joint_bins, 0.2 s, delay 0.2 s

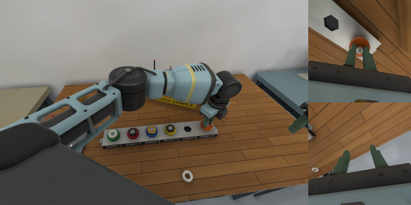R joints 119 48 -93 86 -85 93 -154, 551 -312 178, 0 -1 -100, 21 -98 1, 51. L joints 106 -3 -94 56 88 -83 116, 556 -49 63, 0 -2 -100, 83 -55 1, 17. Torso joints 451. Base. Head 24 45. Camera 160 33 519, 65 29 -71, 41 -91 0

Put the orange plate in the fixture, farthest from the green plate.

128 128 128 128 128 128 128 118 128 128 128 129 128 128 127 0 128 128 128 128 128 128
